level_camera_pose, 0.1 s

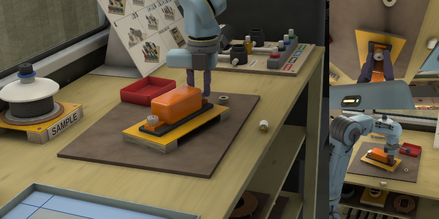R 62 401 1082, -1 100 1, 96 1 -27, 23. Camera 1331, -2 38 93, 100 6 0
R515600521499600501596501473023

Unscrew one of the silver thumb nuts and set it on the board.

R516600521499600500598501482038
